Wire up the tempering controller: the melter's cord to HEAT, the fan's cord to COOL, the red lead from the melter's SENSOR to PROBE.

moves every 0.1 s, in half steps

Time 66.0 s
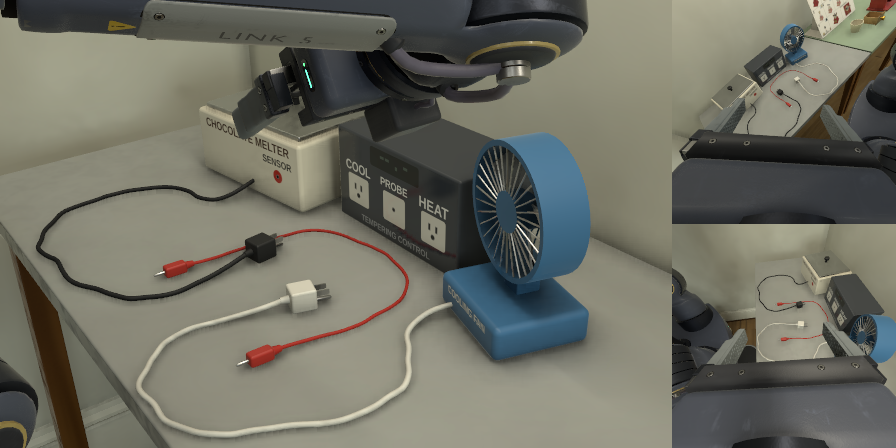C527 R496548394460551576587496548110e446505326 L379534464589546499481534408110e304516391

R500500500500500500494
R496504508
R494510519500500500489
R491520543503502501500
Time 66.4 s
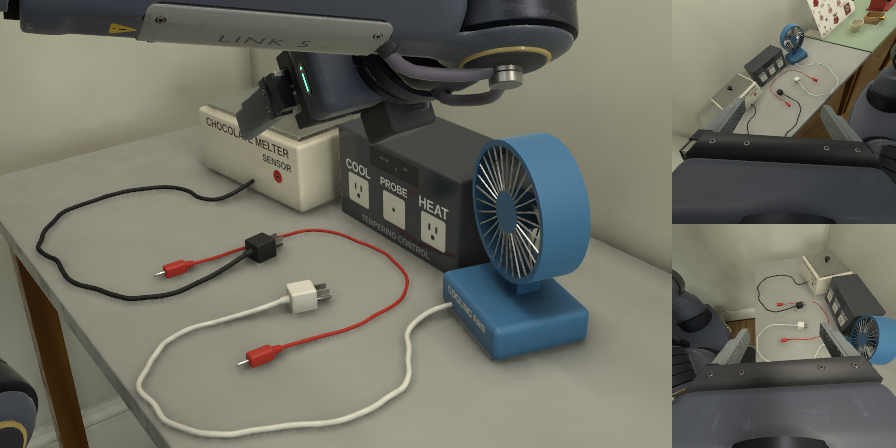C527 R496550397460550577587496548099e447505326 L380534464589547499481534408110e304516391

R490528571504504505491
R489532601505506509500
R491528621506510513494
R490528630503514516500
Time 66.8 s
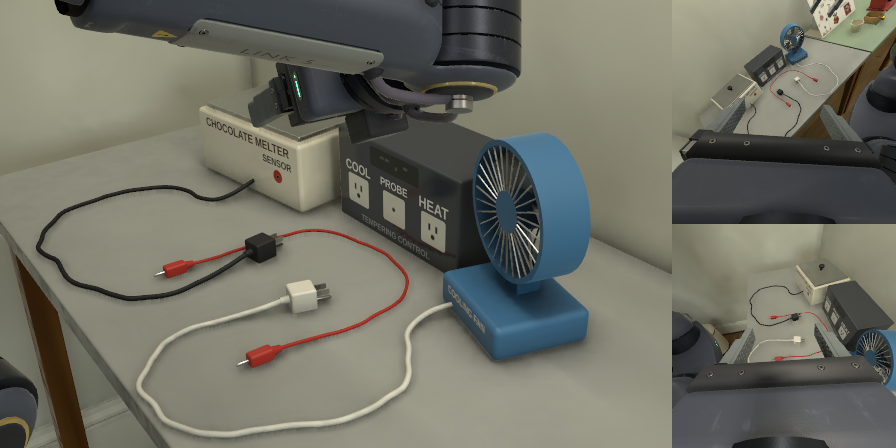C527 R494556418461545580590501544087e452504333 L380534464589547499481534408110e304516391

R488532628500518519495
R482538626494524519500
R477546623489526518494
R473550610485528518500
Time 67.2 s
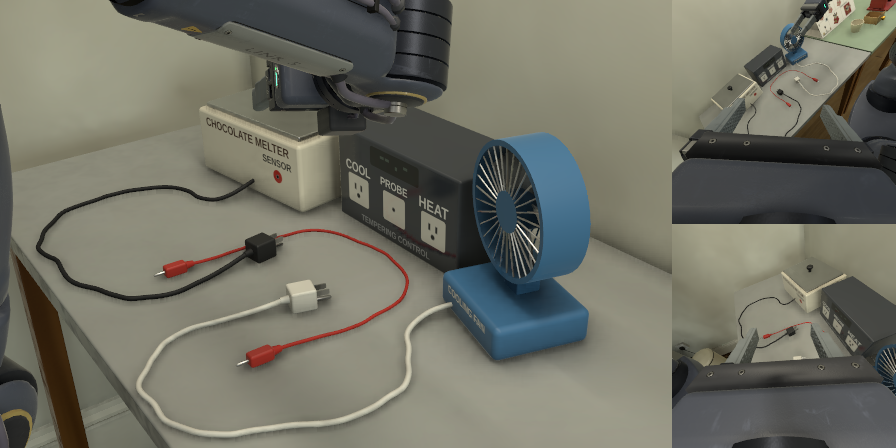C527 R491563441466544583594514531076e459503345 L380534464589547499481534408110e304516391

R470556600482530516494
R469560586482532514500
R469562573482532510495
R470562563481532506500
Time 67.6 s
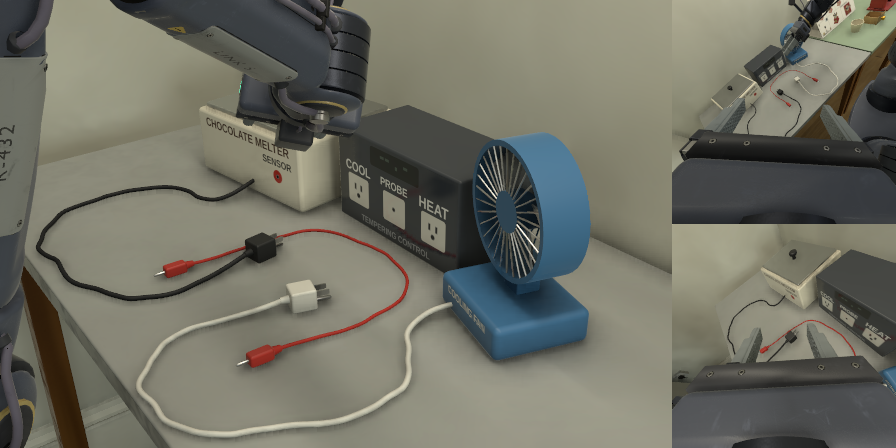C527 R484578462481553583596527505065e461504356 L380534464588547499481534408110e304516391

R471562554480532504494
R473558540482532502500
R475554532485532499494
R477546525485534494500
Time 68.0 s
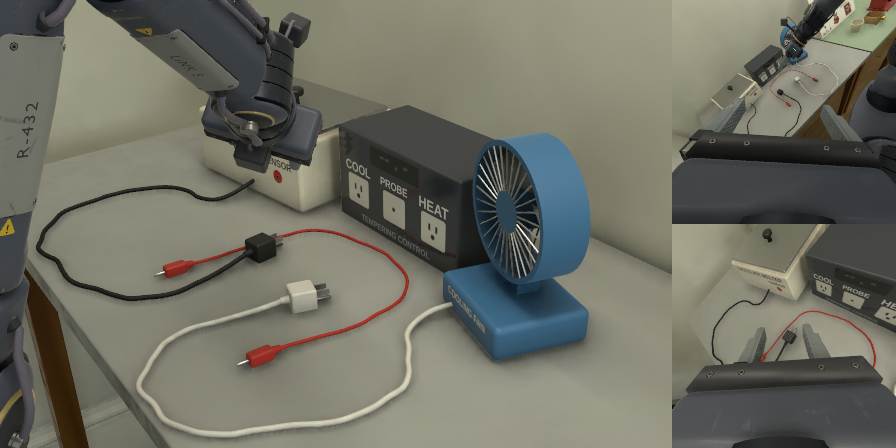C527 R479590470499563578594527480053e460504366 L380534464588547499481534408110e304516391

R477544520487534492494
R479540513490534489500
R485536505492532488500
R489532497494530487500
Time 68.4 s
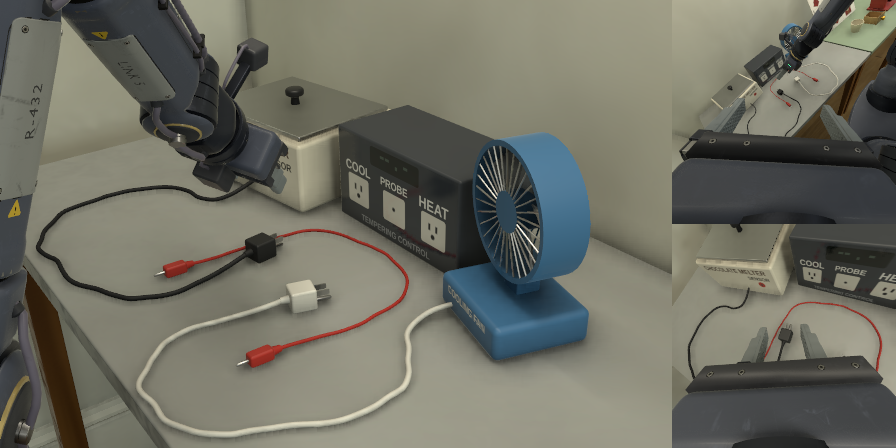C527 R475597473519568571589519459047e456504374 L380534464589547499481534408110e304516391

R490532495496530487500
R491532492497530484500
R491532490498530482500
R491534492501532479500
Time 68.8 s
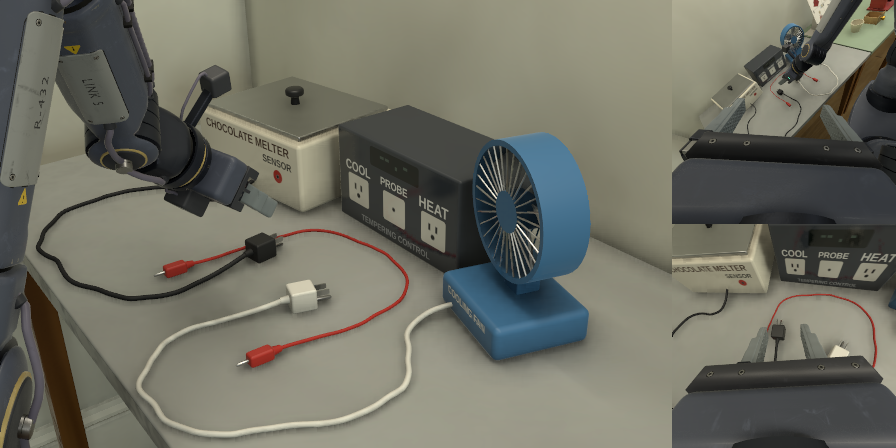C527 R473605472544565562578507438047e453506384 L379534464589547499481534408110e304516391

R490536495503530478500
R485540507504524482500
R482542523504518486500
R484536528502510493500
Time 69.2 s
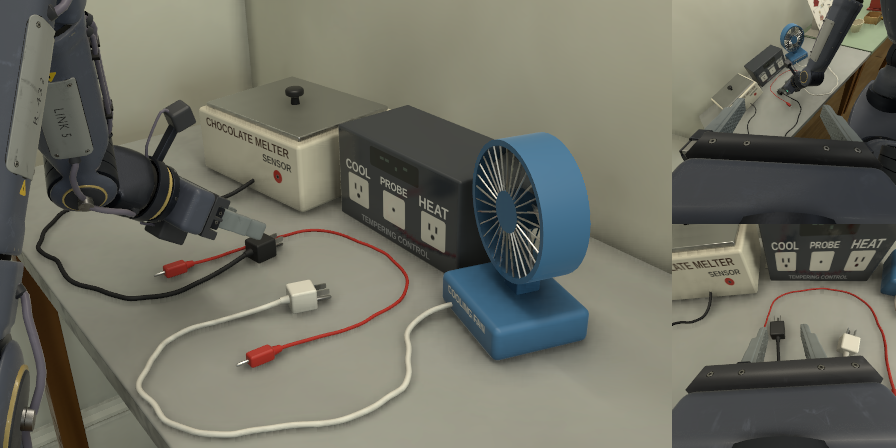C527 R470614475560558555567500426047e445512400 L379534464589547499481534408110e304516391

R487526523
R493512511
R497502503
hold
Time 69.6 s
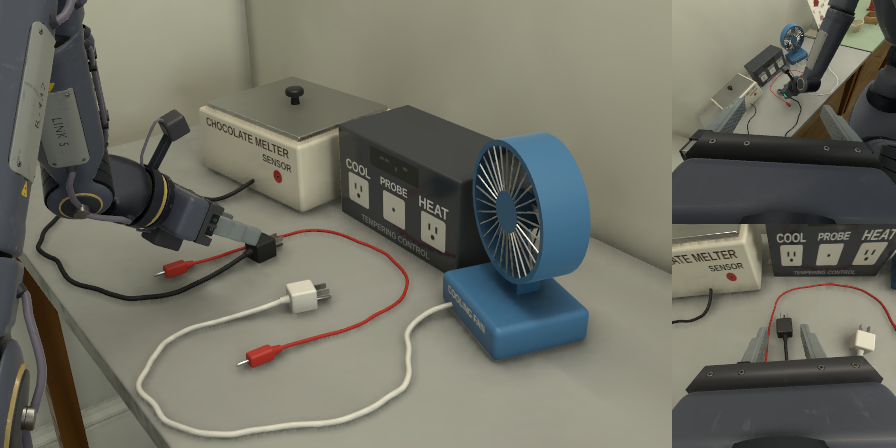C527 R468616477561557554567500426047e443516405 L379534464589546499481534408110e304516391

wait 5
R501498496
hold
R501498497
hold
R501498497500500500492
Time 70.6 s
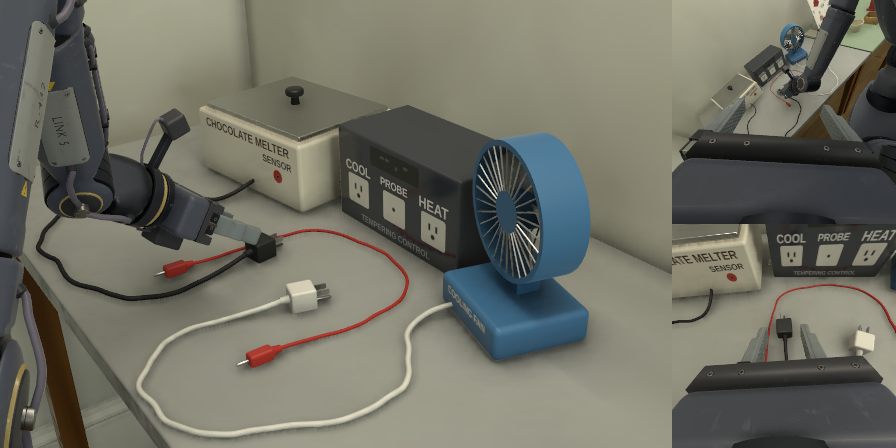C527 R468616477561558555567500426047e443516405 L379534464589546499481534408110e304516391

R504502499
R508510504
R516520510
R524528515
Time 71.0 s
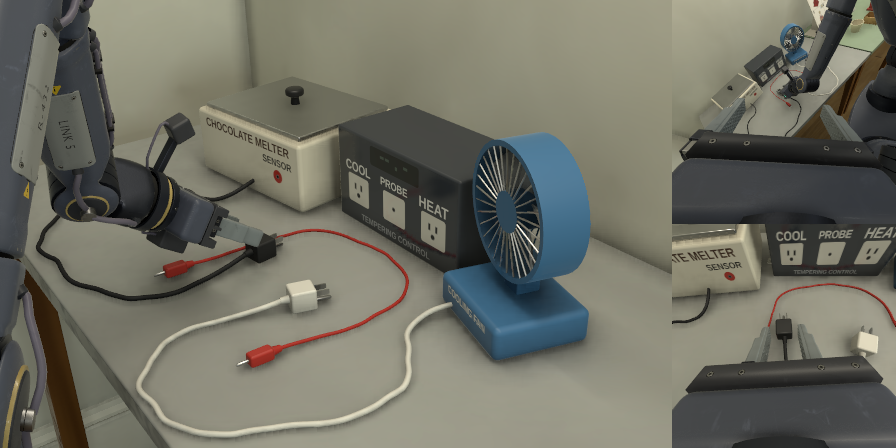C527 R469617478561558555567500426039e444517407 L379534464589546499481534408110e304516391

R523532513
R516530511
R509522508
R502514506
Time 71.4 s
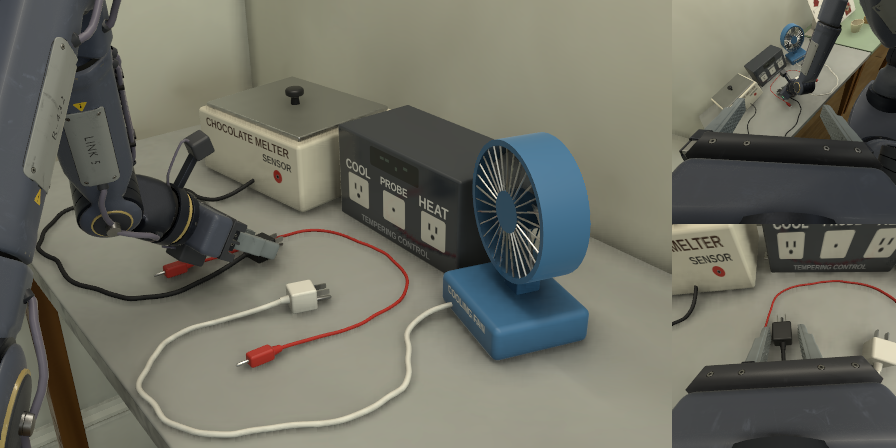C527 R474624481561558554567499426039e446522412 L379534464589546499481534408110e304516391

hold
hold
R499500498500500500461
hold
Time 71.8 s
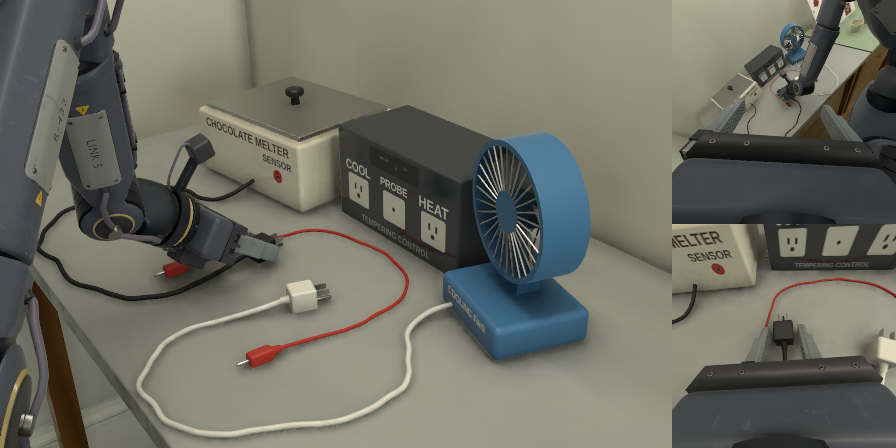C527 R474625482561558555567500426039e446523413 L379534464589546499481534408110e304516391

hold
hold
hold
hold
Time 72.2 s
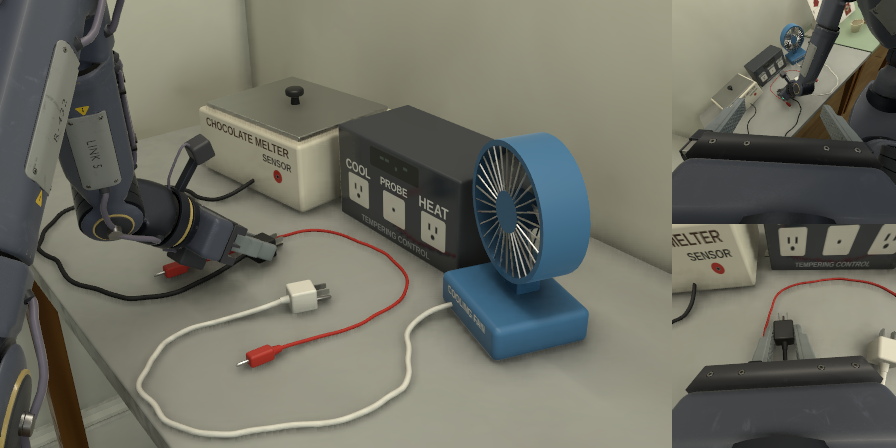C527 R473625482561558554567499426027e446523413 L379534464589546499481534408110e304516391

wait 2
R505488496
R512472492
R529452484502502499500
R546442474502504499500e515462449
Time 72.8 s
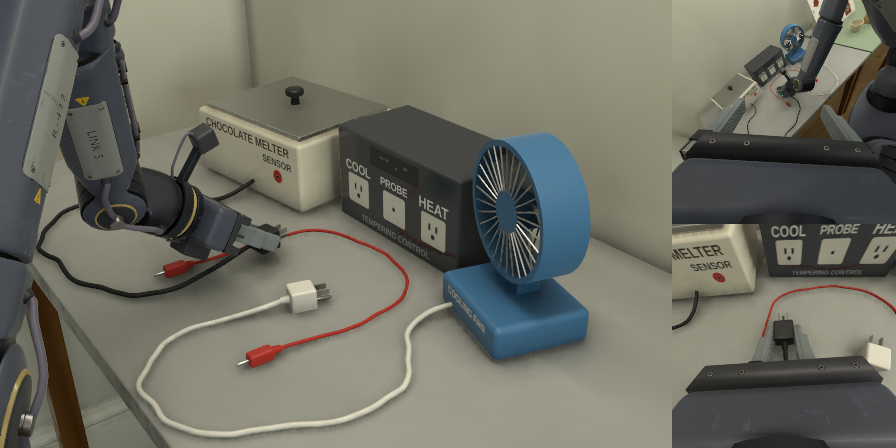C527 R475622481561558554567500426027e447519409 L379534465589546499481534408110e304516391

R569448460500508500500e524464444
R583462452500510500500e534472449
R594480446500510500500e541482457
R594494446500510500500e539492466
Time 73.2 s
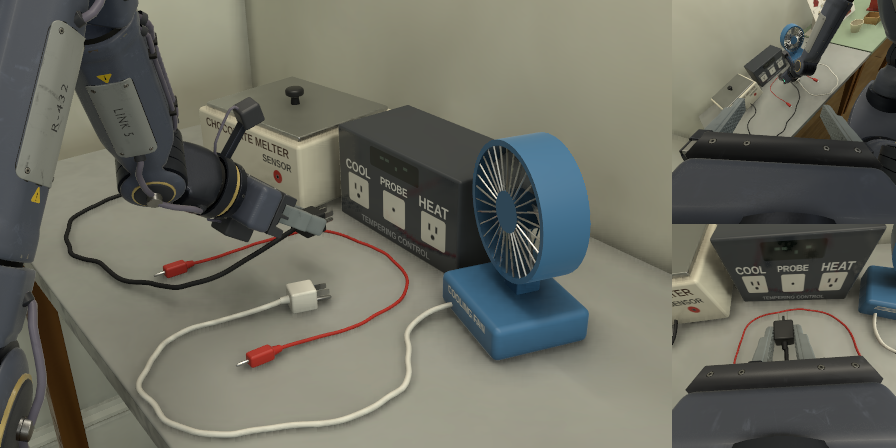C527 R492612471564557551562500422027e453513398 L379534464589546499481534408110e304516391

R594504448500510500500e540500474
R589506458500510500500e539504483
R577512477e535510497
R563514494
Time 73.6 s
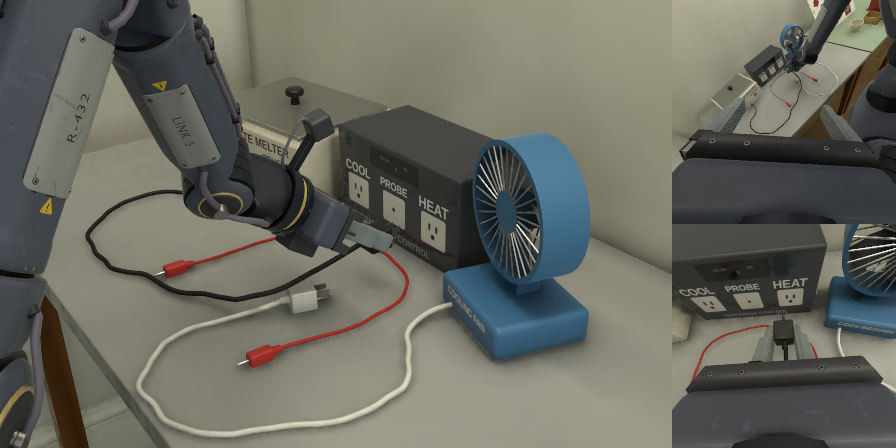C527 R511614463567558546557500418027e461514394 L380534464589546499481534408110e304516391

R541514503
R523508507
R508504504
R503500501
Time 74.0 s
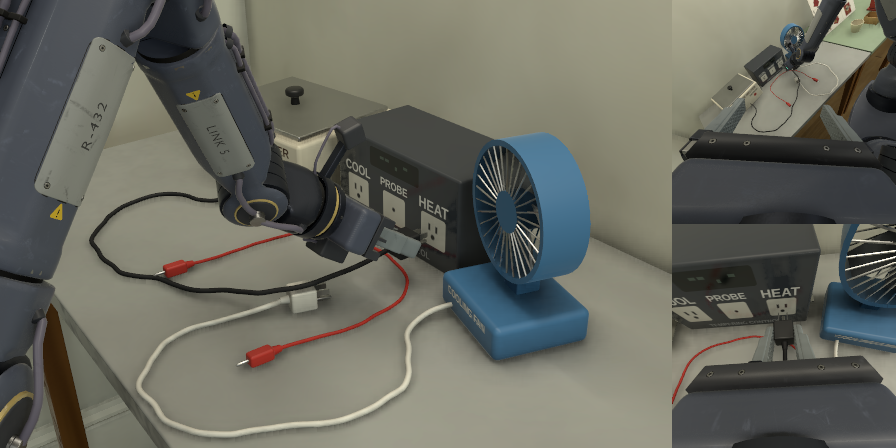C527 R517616464567558546557500418027e465517396 L380534464589547499481534408110e304516391

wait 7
R497498499
hold
hold
hold
R502498499
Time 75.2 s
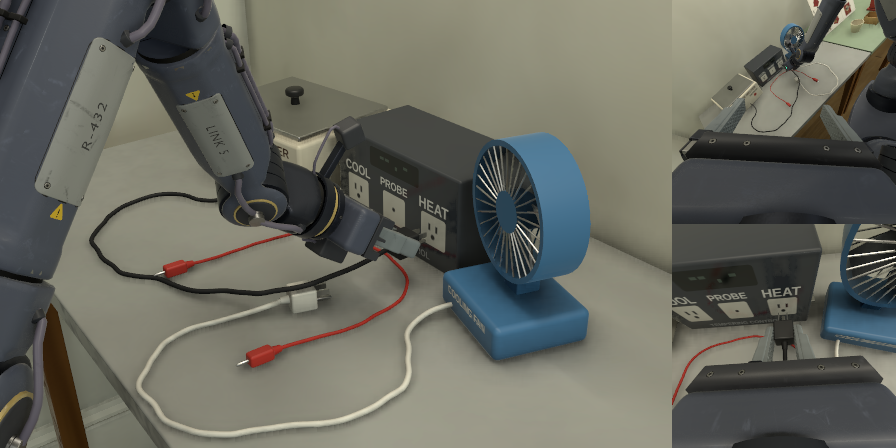C527 R517616464567558546557500418027e464517396 L380534464589547499481534408110e304516391

R505498503
R508498504
R508498506
R508498506
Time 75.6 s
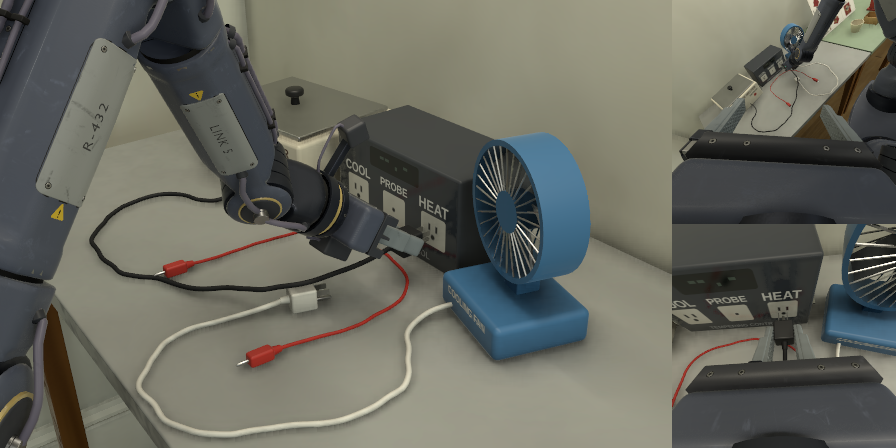C527 R518616465567558546557500418027e465517397 L380534464589547499481534408110e304516391

R509500503
R509500503
R510498505
R511498507
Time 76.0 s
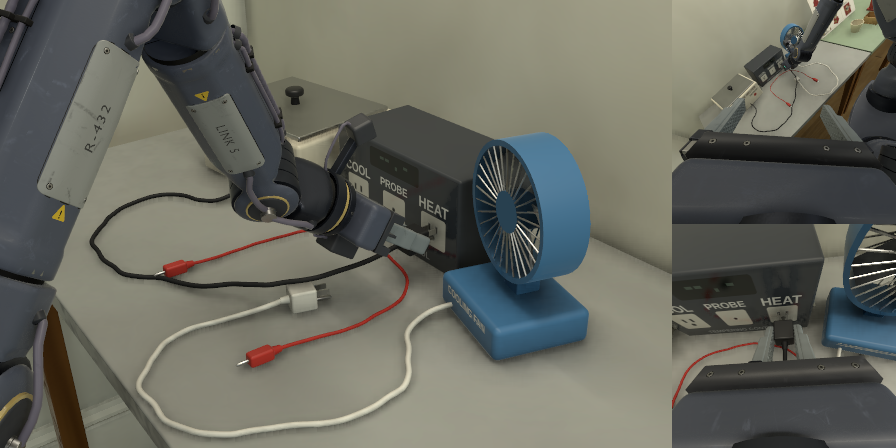C527 R520616466567558546557500418027e465518398 L380534464589546499481534408110e304516391

R508498506
R508498506
R511498507
R513498508502500499500
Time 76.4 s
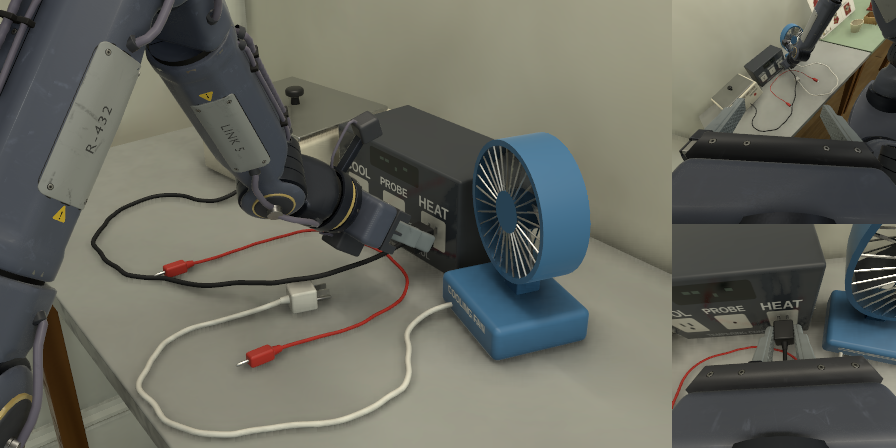C527 R521616467567558546557499418027e466518398 L379534464589546499481534408110e304516391

R513498508
R514498510
R516498511
R516498511
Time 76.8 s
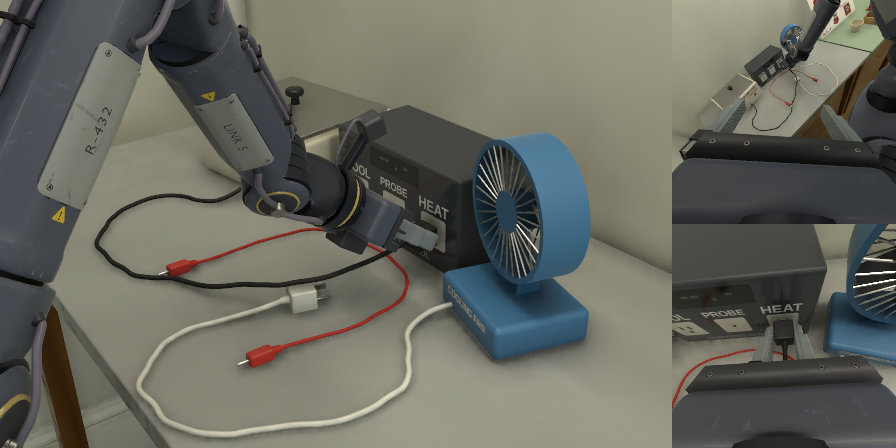C527 R523616468567558546556500417027e466519399 L379534464589546499481534408110e303516391

hold
hold
hold
R503498501
R497498497
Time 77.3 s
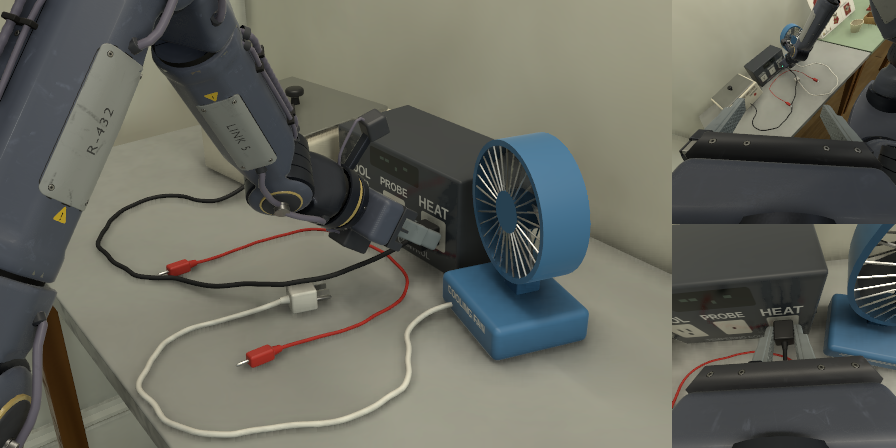C527 R523616469567558546556500417027e466519399 L379534464589546499481534408110e304516391

R495498497
R495498497
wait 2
R495498497500500500519
hold
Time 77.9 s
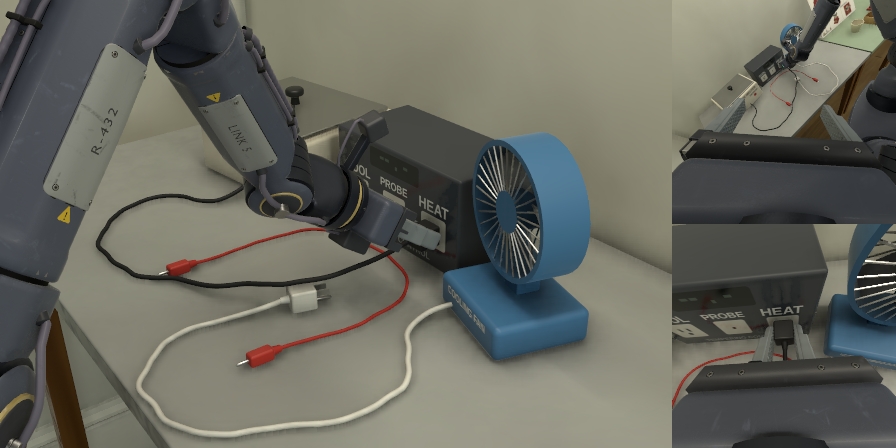C527 R523616469568557546556500417027e466519399 L380534464589547499481534408110e304516391

R497498497
hold
hold
hold
hold
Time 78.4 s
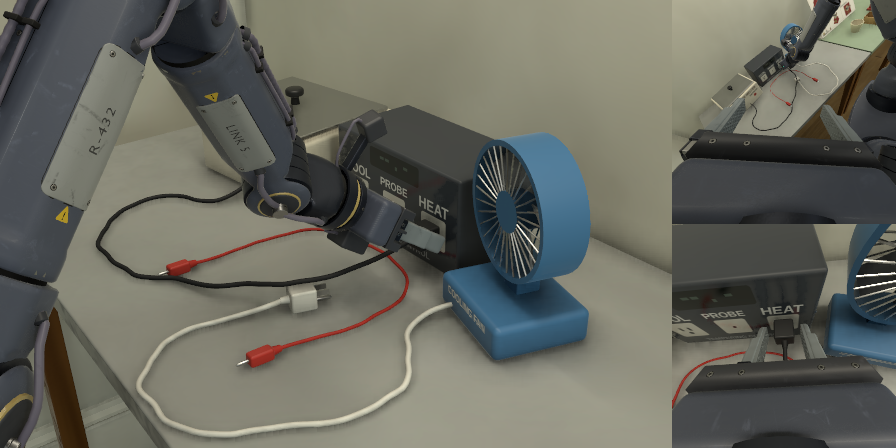C527 R523616468568557546556500417046e466519399 L380534464589547499481534408110e304516391

hold
R492488494
R484474489
R470454478500502500500
R456440468500506500500
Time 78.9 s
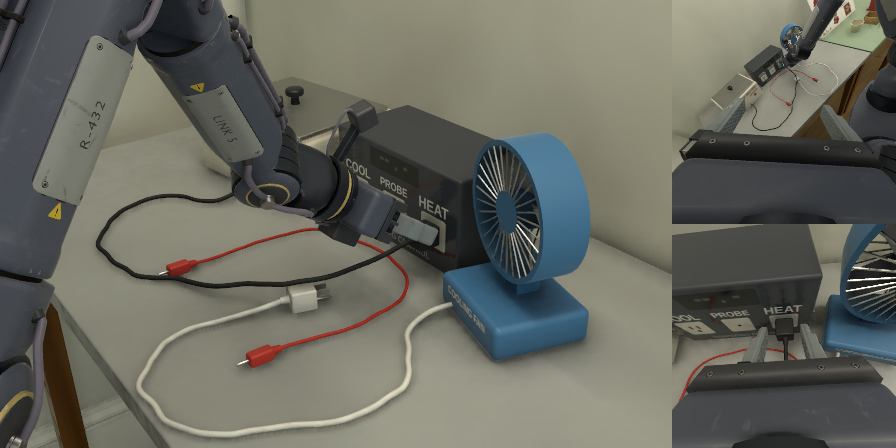C527 R520611466568557546556500417046e463515395 L380534464589547499481534408110e303516391

R434442461501514502500
R418458455501520502500e443464468
R408484457498524501500
R401506457498526501500
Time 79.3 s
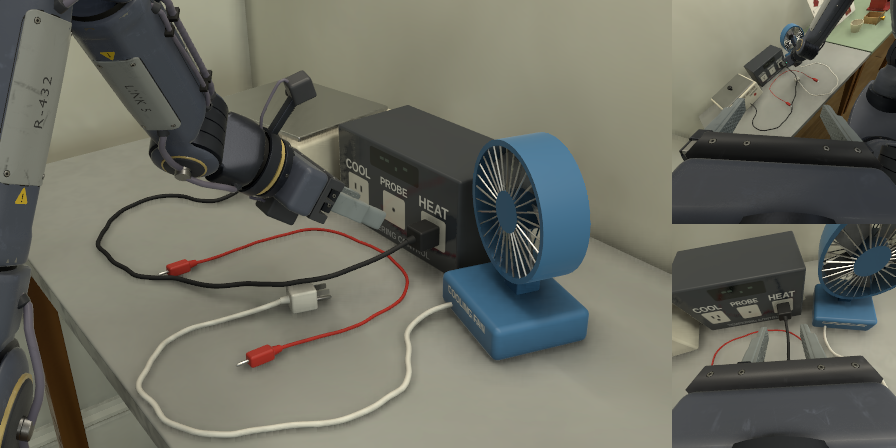C527 R503602458572558537546500411046e452507388 L380534464589547499481534408110e304516391

R407530459499526503500
R414544463499522503500
R434550471498516501500
R451548478500510500500
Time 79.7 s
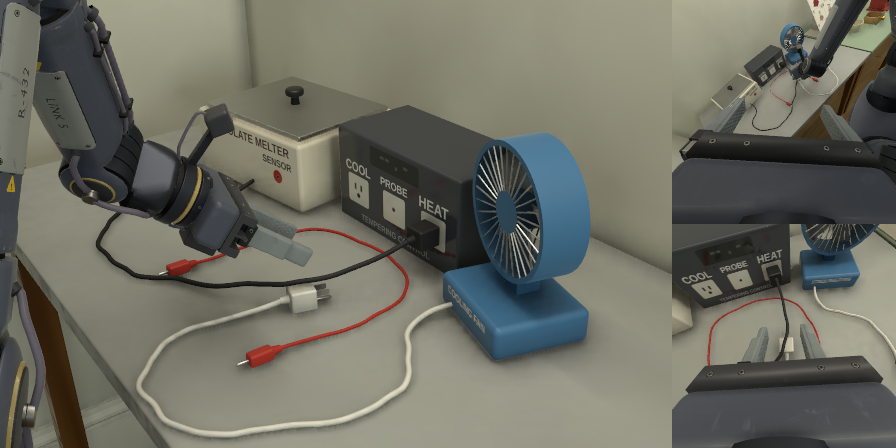C527 R486610451577559526532500405046e444509395 L379534464589547499481534408110e304516391

R470538487500506500500
R483524493
R494512496
hold
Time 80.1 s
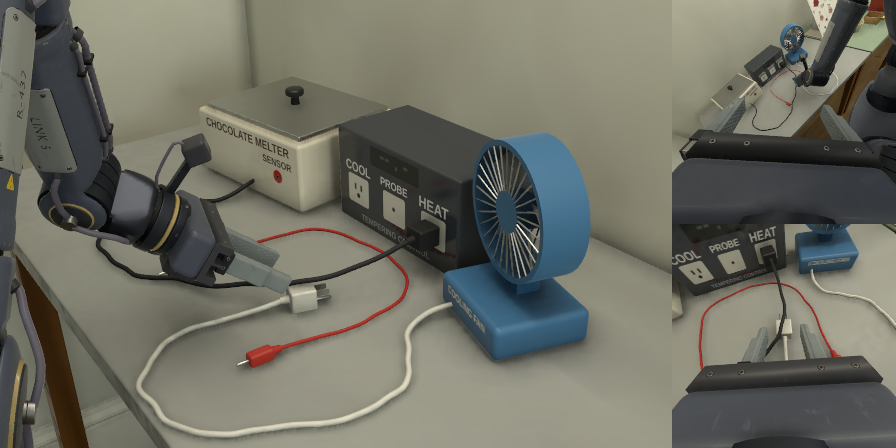C527 R482616450577559524529500404046e441512400 L379534464589546499481534408110e304516391

hold
hold
hold
R512498492500500500488
R526498483
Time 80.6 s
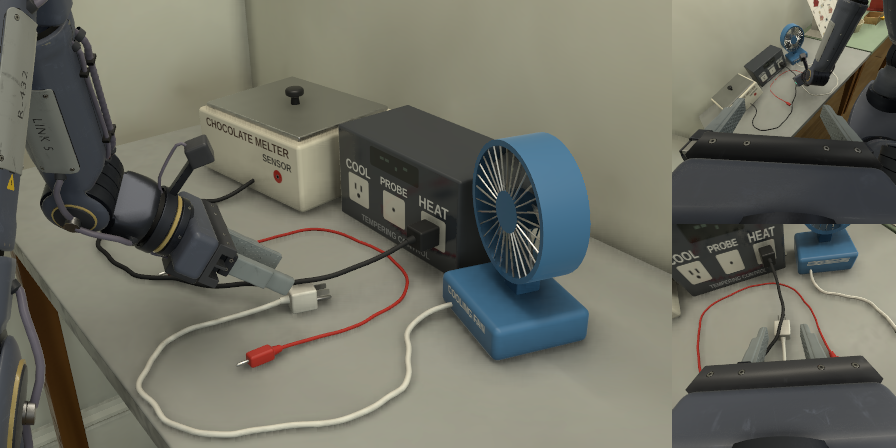C527 R483616449577559524529500404046e441512400 L379534464589546499481534408110e304516391

R544500475
R556502471
R560512476
R552520485500498500500
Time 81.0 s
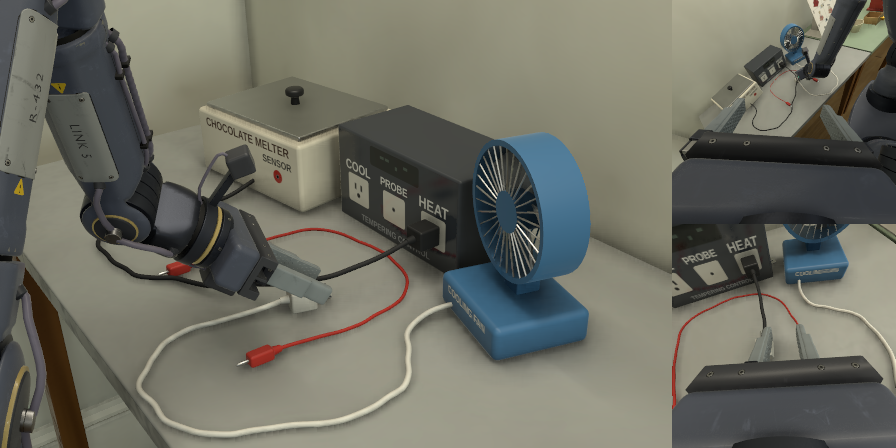C527 R494618444577559524529500404034e447511398 L379534464589546499481534408110e304516391

R532520500
R512514511
R495506525
R490500533
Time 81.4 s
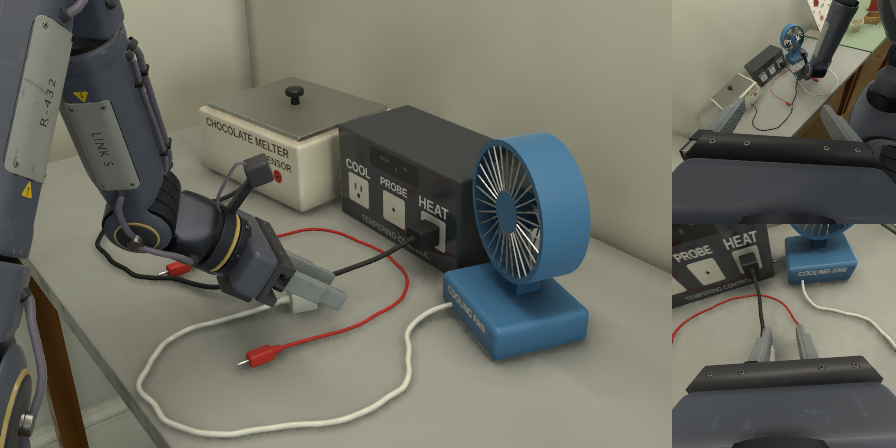C527 R496620447577559524530500405034e449514401 L379534464589546499481534408110e304516391

R487498536
R489498531
R492500521
R494498515
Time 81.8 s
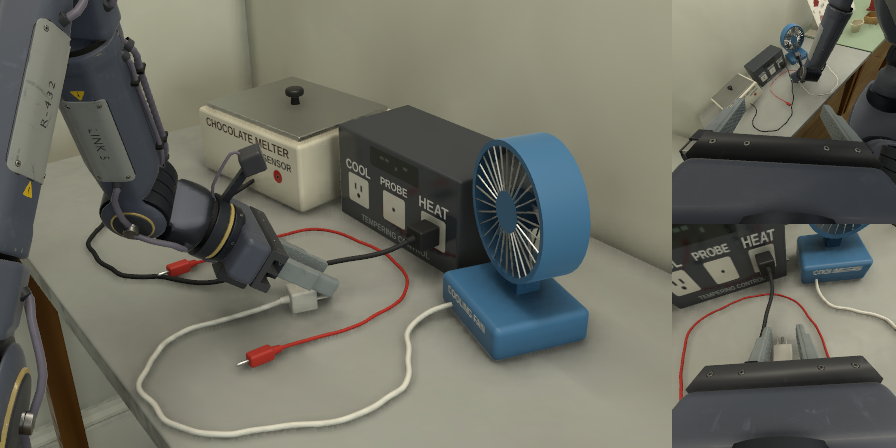C527 R494620453577559524530500405034e447516404 L380534464589547499481534408110e304516391

hold
R499498503
hold
hold
hold
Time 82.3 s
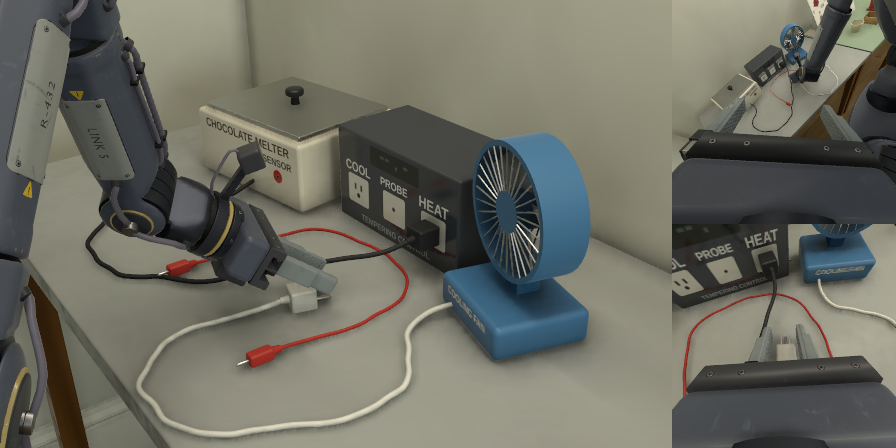C527 R494620454577559524530500405034e447516405 L379534464589546499481534408110e304516391

R492502494500500500504
R482504491
R473506488
R468508485
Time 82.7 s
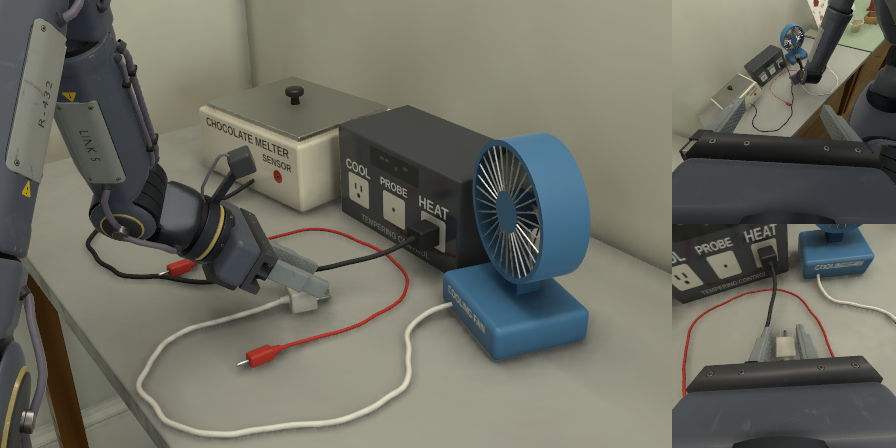C527 R491621453577559524530500405034e445516405 L379534464589546499481534408110e304516391

R475516489
R485520494e484510516
R497516497
R501510497
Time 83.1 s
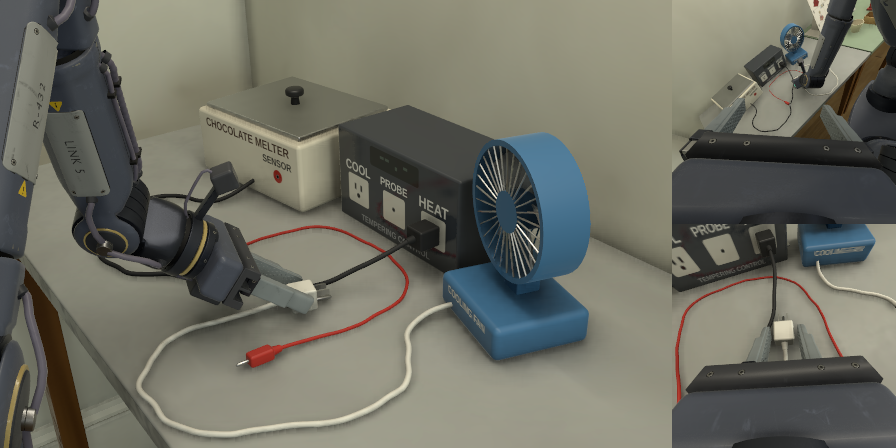C527 R487625452577559524530500405038e443518408 L379534464589546499481534408110e304516391

R501506497
R501502497501500502500
hold
R501502497500500500462
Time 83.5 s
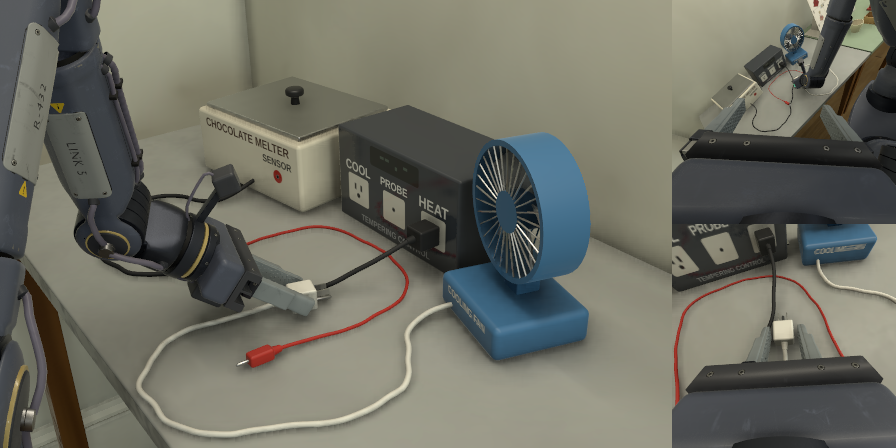C527 R487625452577559524530500405038e443518408 L379534464589546499481534408110e304516391

hold
hold
hold
R501502497
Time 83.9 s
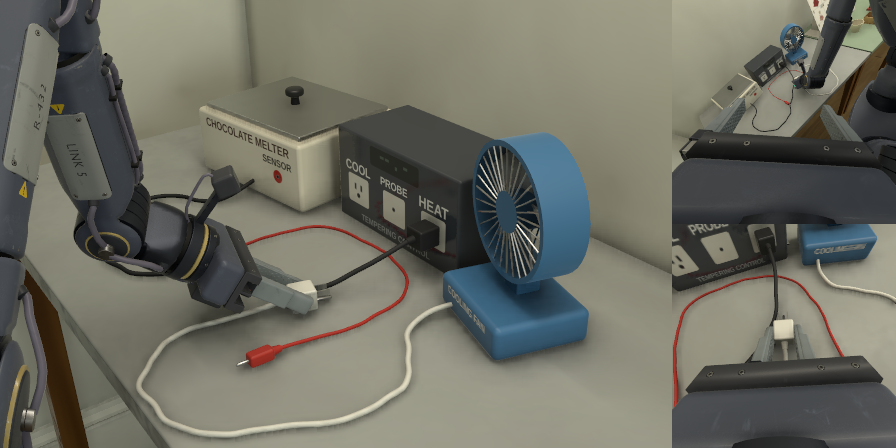C527 R487625452577559524530500405028e443518408 L379534464589546499481534408110e304516391

hold
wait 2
R500486500
R502468506
R504438518501496502500
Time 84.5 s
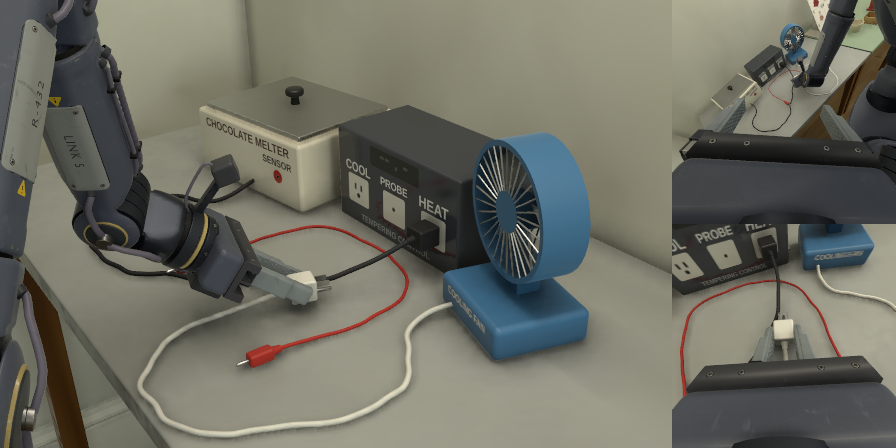C527 R488621453577559524530500405027e443516406 L379534464589546499481534408110e304516391

R505418534500492500500
R505414559502484499500
R505428585502480499500
R504460602500478500500
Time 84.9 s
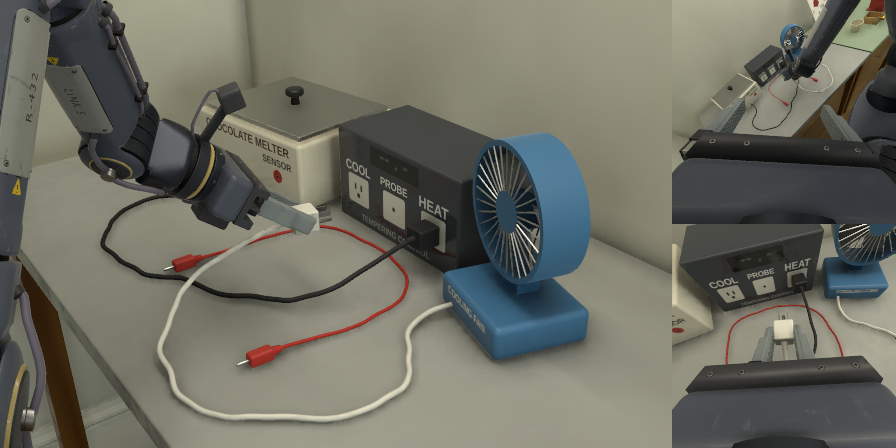C527 R489605467573559533541500409027e446511397 L379534464589546499481534408110e304516391

R504488614500476500500
R509514611500478500500
R517530602502478499500
R523542577502484499500
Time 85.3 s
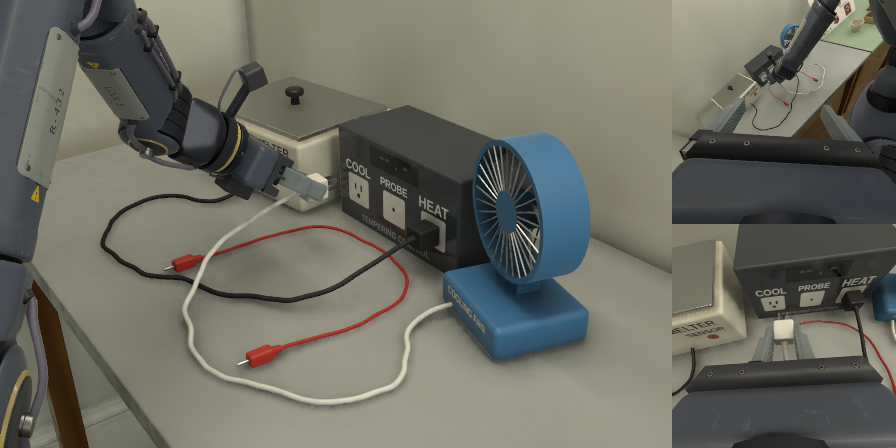C527 R491609489568559544554500416027e448518407 L379534464589546499481534408110e304516391

R525546551502490499500
R521538527
R515526512
R507512502
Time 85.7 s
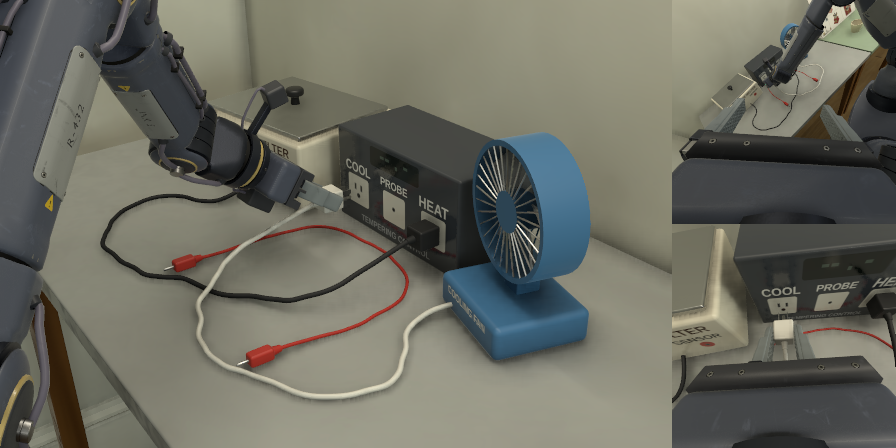C527 R495616495567559546557500418027e450525414 L380534464589547499481534408110e304516391

hold
hold
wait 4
R502496499
R505494503
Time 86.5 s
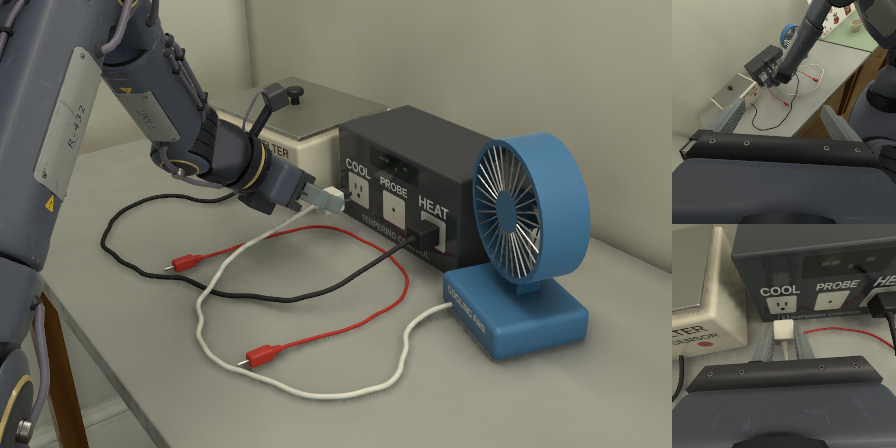C527 R495616495567559546557500418027e450525414 L379534464589546499481534408110e304516391

R508494504
R510496505
R510498505
R509498503
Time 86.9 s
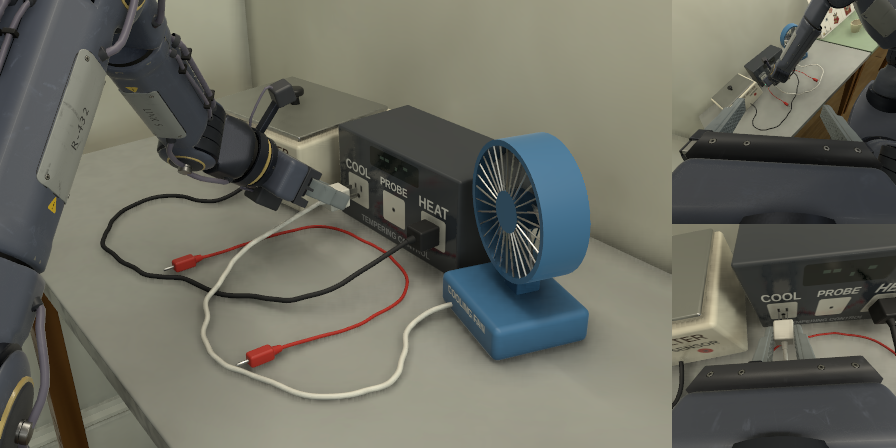C527 R497616497566559546557500418027e451526414 L380534464589546499481534408110e304516391

R508498504
R509498503
R510498505
R510496505
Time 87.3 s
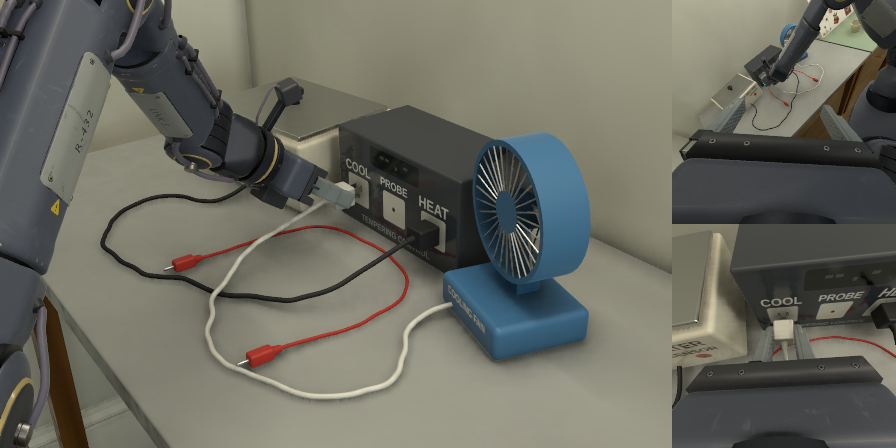C527 R499616498566559546557500418027e453527415 L379534464589546499481534408110e304516391

R510498505
R513498506
R513498506
R513496506
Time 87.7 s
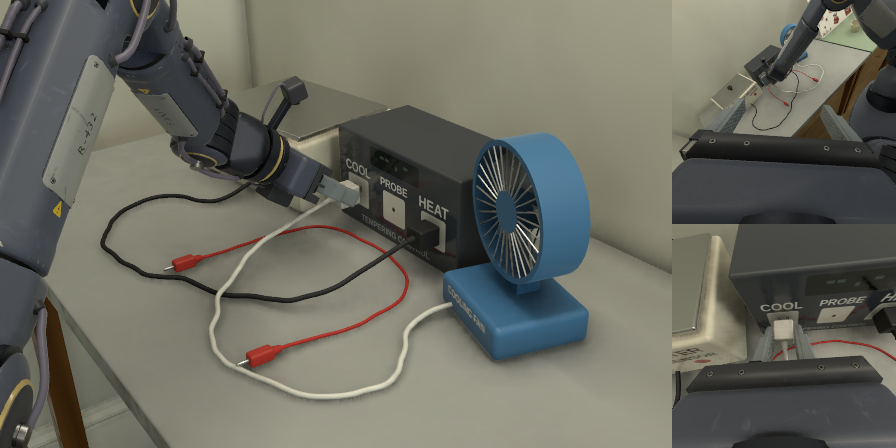C527 R500616499566559546557500417027e453528415 L379534464589546499481534408110e304516391

R515496508
R518498511e500506506
R518498511
hold
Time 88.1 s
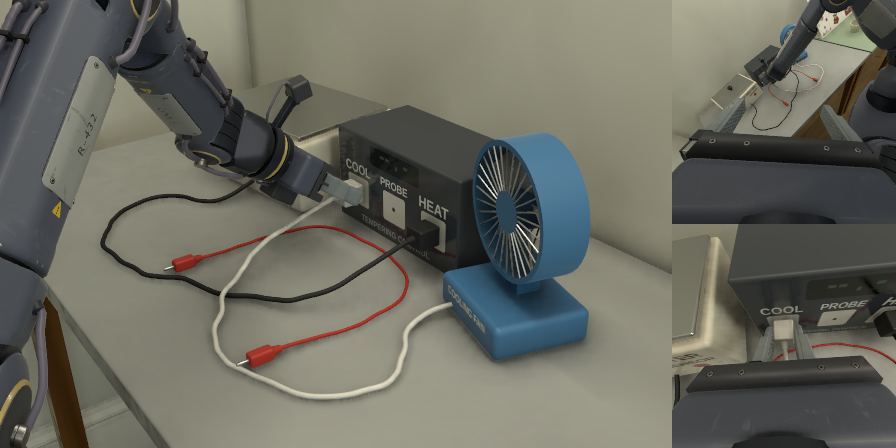C527 R502616500566560545556500417027e454528416 L379534464589546499481534408110e303516391

hold
R504496501
R499496496
R496496495
